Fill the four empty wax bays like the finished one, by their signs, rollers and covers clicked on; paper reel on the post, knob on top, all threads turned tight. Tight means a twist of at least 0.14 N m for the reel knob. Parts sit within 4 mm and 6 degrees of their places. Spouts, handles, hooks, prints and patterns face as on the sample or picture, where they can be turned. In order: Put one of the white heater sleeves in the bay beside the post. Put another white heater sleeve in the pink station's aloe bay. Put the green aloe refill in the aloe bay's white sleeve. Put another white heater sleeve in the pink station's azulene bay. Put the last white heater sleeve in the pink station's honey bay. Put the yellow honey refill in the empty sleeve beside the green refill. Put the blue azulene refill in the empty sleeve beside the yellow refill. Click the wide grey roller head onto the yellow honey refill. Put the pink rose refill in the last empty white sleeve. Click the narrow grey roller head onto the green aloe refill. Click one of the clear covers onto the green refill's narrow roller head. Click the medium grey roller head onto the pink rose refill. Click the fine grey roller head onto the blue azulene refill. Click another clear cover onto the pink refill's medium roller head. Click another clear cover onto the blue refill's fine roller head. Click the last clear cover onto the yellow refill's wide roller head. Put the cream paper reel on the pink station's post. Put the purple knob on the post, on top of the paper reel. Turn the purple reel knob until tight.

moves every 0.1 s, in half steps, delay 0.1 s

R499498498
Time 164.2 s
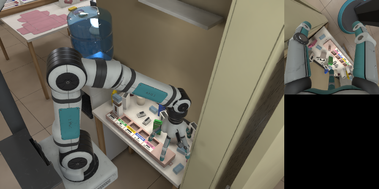C543 R537714405500600500432500574158t500410647i585472647m553573647r447573647l415472647e452602380

R499500496
R496500493 B503501500
R494498489 B505502500
R494498487 B508503500
R490500482 B510503500
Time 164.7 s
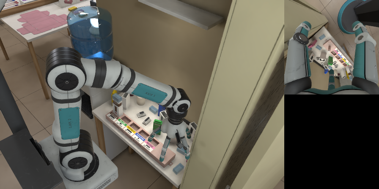C543 R536714404500600500433500574158t500410647i585472647m553573647r447573647l415472647e451602380

R489500478 B511504500
R488500476 B512505500
R487498475 B513505500
R487498475 B514505500
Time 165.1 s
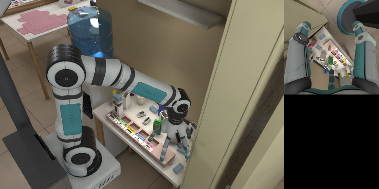C543 R536714404500600500433500574158t500410647i585472647m553573647r447573647l415472647e450602384

R486500473 B514505500
R487500475 B513504500
R488500476 B512504500
R489500478 B511504500
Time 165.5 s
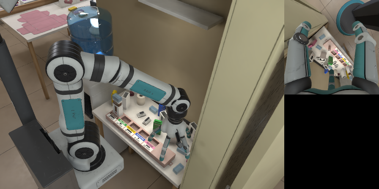C543 R537714405500600500433500574158t500410647i585472647m553573647r447573647l415472647e449602390

R492498481 B509503500
R493498485 B507502500
R495500488 B505502500
R498500494
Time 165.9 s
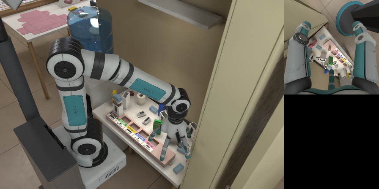C543 R537714405500600500433500574158t500410647i585472647m553573647r447573647l415472647e449602392

hold
hold
hold
hold
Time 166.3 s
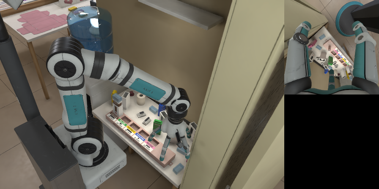C543 R537714405500600500432500574158t500410647i585472647m553573647r447573647l415472647e449602393

hold
Ri503499499l497499499
Ri511497495l489497495
Ri514496493l486496493
Ri521493486l479493486
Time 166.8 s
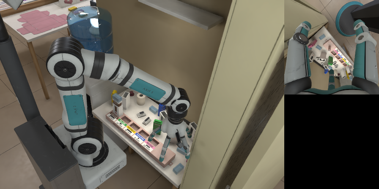C543 R537714405500600500433500574158t500410647i591470644m553573647r447573647l409470644e449602393

Ri517494488l483494488
hold
Ri507498494l493498494
hold
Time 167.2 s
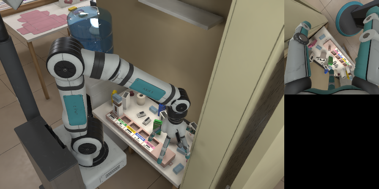C543 R537714405500600500433500574158t500410647i611464631m553573647r447573647l389464631e449602393

Rt500501500
R501506507500504500500t500504500m498497500r502497500
R501514520499512498500t500507500m496494500r504494500
R502528540496524498500t500510500m494492500r506492500
R501542561496536498500t500511500m494491500r506491500
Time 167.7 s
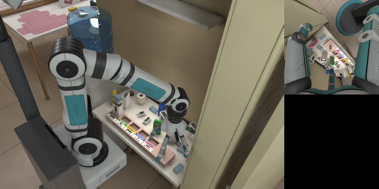C543 R537717408501600499438501578153t500416647i611464631m550568647r450568647l389464631e450602393

R504550577497542497500t500509500m494491500r506491500
R503552583496546495500t500506500m494491500r506491500
R503552583495548494500t500505500m493491500r507491500
R503552583498548494500t500505500m493491500r507491500
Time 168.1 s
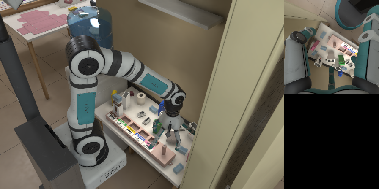C543 R538728425502600494467506594128t500427647i611464631m542557647r458557647l389464631e461602396

R504550584499548493500t500506500m493491500r507491500
R503548583498550491500t500507500m494491500r507491500
R502544584498550491500t500508500m493491500r507491500
R502542584499548493500t500509500m493491500r507491500
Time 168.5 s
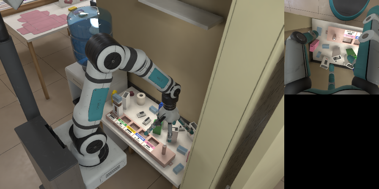C543 R539739444505599490504510599105t500434647i611464631m534547647r466547647l389464631e474605407

R503542583499548493500t500509500m493491500r507491500
R503540583498548491500t500508500m493490500r507490500
R502538581500548490500t500508500m493490500r507490500
R502536581500548490500t500509500m493490500r507490500
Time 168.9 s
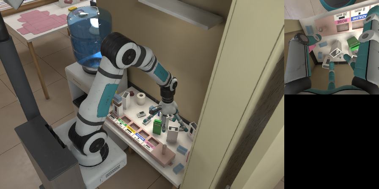C543 R540749463506599485540511591080t500445647i611464631m526536647r474536647l389464631e484612422

R502532581500548490500t500511500m497495500r503495500
R502530581501546489500t500511500m496495500r503495500
R503528583500546487500t500511500
R502526581500548487500t500511500r502497500
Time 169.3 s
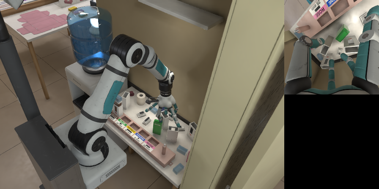C543 R540757484509598481574507567058t500459647i611464631m520528647r479528647l389464631e490624439

R503524573501542489500t500508497i501499499m495493497r505493497l499499499
R503520560502534490500t500502500i502499498m500499500r501499500l498499498
R502516537502524493500t500502500r500501500
R500512516502512496500t500510497i499500500m496494497r504494497l501500500
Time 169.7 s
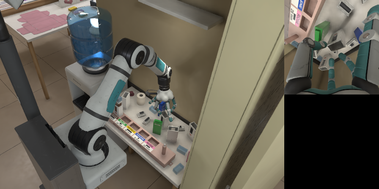C543 R541762497510597478588501547047t500466646i612464630m518525646r482524646l388463630e491632448

R501506504t500502500i501500499m501501500r499502500l499500499
R502502499t500499501
R500500497i503499497r497504502l497499497
Ri503499497l497499497
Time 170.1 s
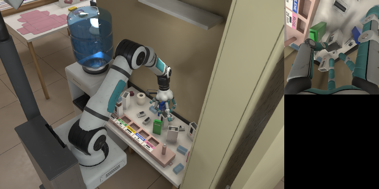C543 R541763499511597478590500544049t500468647i611464631m519526646r481526647l389464631e492634450

Rl497499497
Ri503499497
Rm500501500
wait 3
R499498496
R499496493
hold
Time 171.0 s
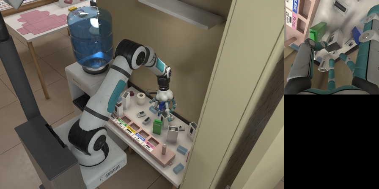C543 R541763499511597478590500544049t500468647i612464630m519527646r481526647l388464630e492634450

hold
hold
R500506497
R502512496498502501500
R503518495
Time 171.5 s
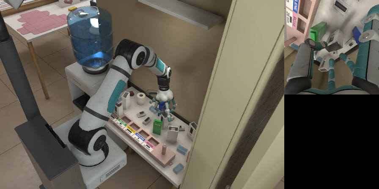C543 R541764498511597478590500544049t500468647i612464630m519527646r481526647l388464630e492634450

R502522496
R500522497
R500518497t500502500i501500499m499499500r501498500l499500499
R500512497t500506500m497496500r503496500
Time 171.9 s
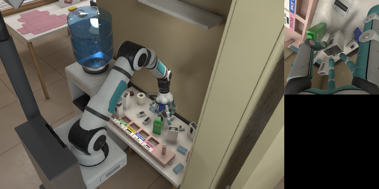C543 R542769498510597477590501543049t500468647i612464630m519527646r481526647l388464630e494638452

R500506497r503496500
R500502497t500506500m497496500r503496500
Rt500506500m497496500r503496500
Rt500506500m497496500r503496500
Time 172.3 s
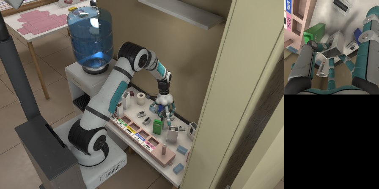C543 R542771498510597478590501543039t500474647i611464631m516523646r484522647l389464631e494638452

Rt500502499m500499500r501499499
Rt500505497i501499499m498497498r503496498l499499498
Rt500509495i499500501m496494496r505493496l501500501
Rt500512494i495501504m494491495r506491495l505501504
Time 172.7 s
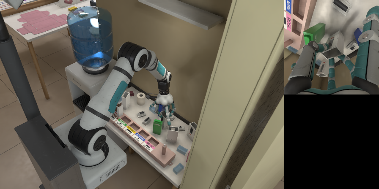C543 R542771498510597478590501543036t500475647i611464631m515522647r485522647l390464632e494638452

Ri493502506m495492496l506502505
R499496498i493502506r505491496l506502505
R499484498i494502505l506502505
R500468497
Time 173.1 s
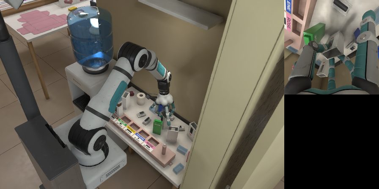C543 R542771498510597477590501543034t500476646i604466637m515521646r486521646l396466637e494638452

R500442497
R500418497
R499404496i499501501r504491496
R498402491
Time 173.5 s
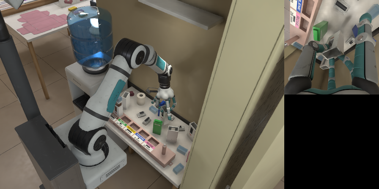C543 R542757498510597478590500543034t500476646i601467639m515521646r486521646l400467640e491632448

R488410473500494500500
R477422449500488500500
R464446421500480500500
R456474402501474502500
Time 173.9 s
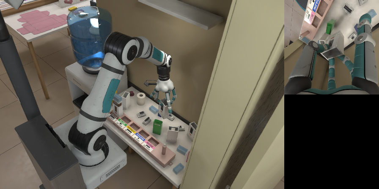C543 R537738488513597479586500551034t500476646i600468640m515521646r485521646l400467640e481616433

R452512392498472501500
R454542393498474501500
R461566411498478501500
R468576433500482500500i499500500m497491497r504490496
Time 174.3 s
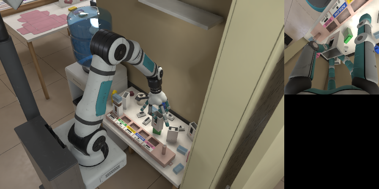C543 R528743468515597482575500566034t500476646i600468640m515521646r485521646l400467640e475610423

R481570461500490500500
R493552482
R501530494i496501502r503490496
R500512497500500500500i494502503
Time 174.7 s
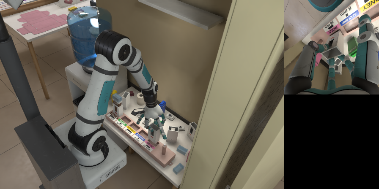C543 R524758461517597483571501571034t500476647i599468640m515521646r485521647l400467640e478612426

hold
Ri495502503
Ri495502502
hold
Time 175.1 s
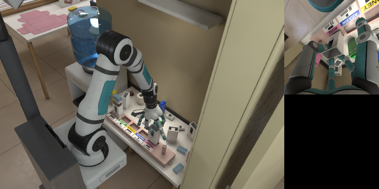C543 R524759461517597483571500571034t500476647i592470644m515521646r485521647l400467640e479613427

hold
R500500497
R502504496500498500500
R503510497
R503512497
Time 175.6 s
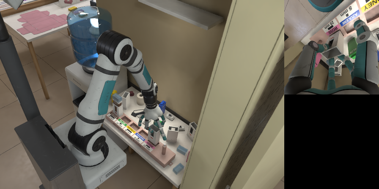C543 R524759461517597483570501571034t500476647i589471645m515521646r485521647l400467640e480613428

R500514497
R499514496
R499508496
hold
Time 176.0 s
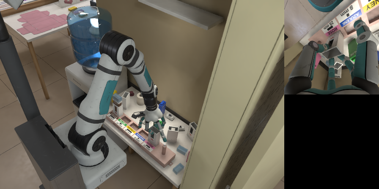C543 R525763461517597483570501571034t500476647i589471645m515521646r485521647l400467640e482615430

hold
R500506497
R499514498
R499518498
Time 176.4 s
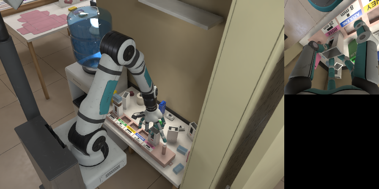C543 R525764461517597483570501571034t500476647i589471645m515521646r485521647l400467640e483616431

R500520497t500509496m498493497r502492497
R500514497t500503499m499498499r501497499
R500506497t500499500m500501500r500501500
Rm501501500
